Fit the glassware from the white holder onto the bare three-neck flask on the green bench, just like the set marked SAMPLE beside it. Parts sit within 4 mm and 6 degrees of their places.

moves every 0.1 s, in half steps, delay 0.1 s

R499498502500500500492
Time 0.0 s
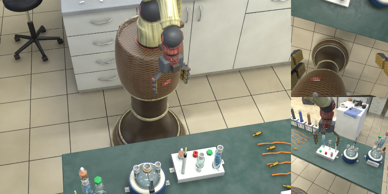C549 R525804532500600500412500453132e512679620

R505508494500502500500
R516526483500506500477
R529548471500508500500
R538566460500512500468
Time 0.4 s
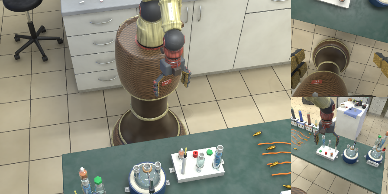C549 R528808529500600500410500456123e513680616

R543574454500514500500
R543578454499514498469
R544576456498514499500
R544576456498514499473
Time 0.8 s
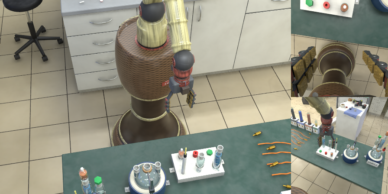C549 R537825519500600501406500465087e518688599

R544576456498512499500
R543578454498514499477
R543578454498514499500
R544580456498514499485
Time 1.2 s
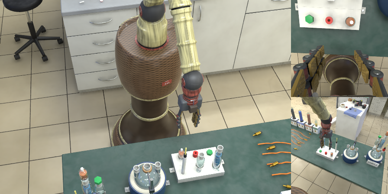C549 R547842509500600501403500475057e525699583

R540580457498512499500
R537578462498508499500
R529568471
R518554482
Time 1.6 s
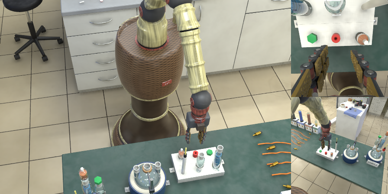C549 R555860499500600501402500482045e532713570

R506532492
R500512500
hold
hold
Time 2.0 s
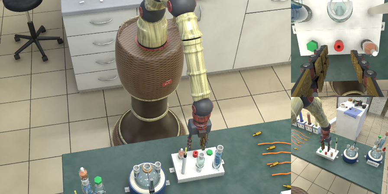C549 R557867498500600500402500482045e534719565

R500496500
hold
hold
R499494502
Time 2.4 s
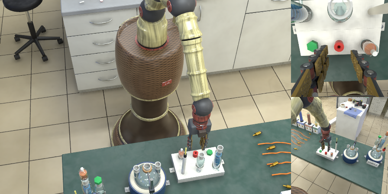C549 R557867497500600500402500482045e534719565

R499492502
hold
hold
R500500500500500500495
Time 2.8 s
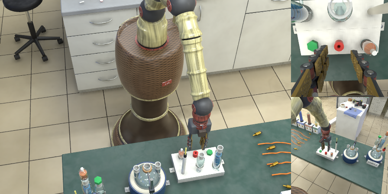C549 R557866498500600500402500482045e534719565

R500518500
R499536498500500500490
R499550498
R501550498500500500488
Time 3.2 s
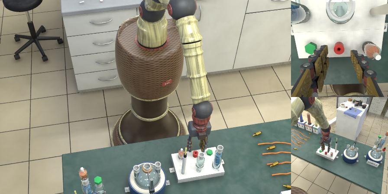C549 R557872497500600500402500482044e535722563

R500544500
R499534502
R499518502
hold
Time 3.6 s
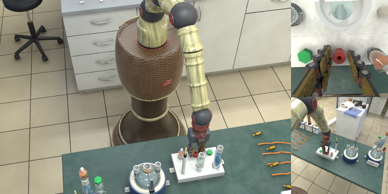C549 R557881497500600501402500482033e536729559

hold
R499496502500500500466
hold
hold
hold
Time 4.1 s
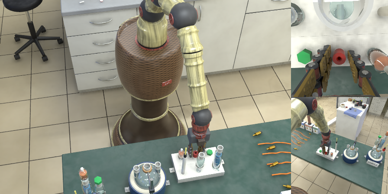C549 R557881496500600500402500482033e536730559

hold
hold
hold
hold
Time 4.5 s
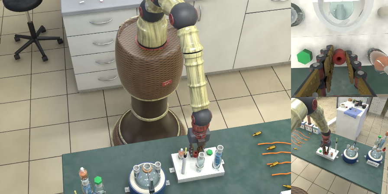C549 R557881496500600500402500482023e536730559

hold
hold
hold
hold
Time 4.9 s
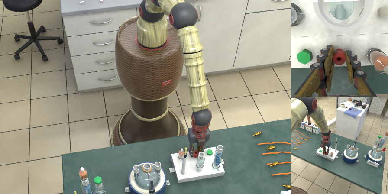C549 R557881496500600500402500482022e536730559

R499496504
hold
hold
R499470502
R499440502
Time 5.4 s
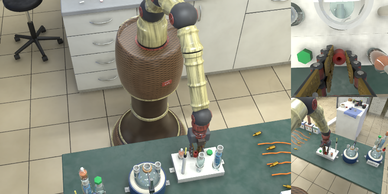C549 R557881497500600500402500482022e536730559

R494410500
R486398496
R466398483
R445410474
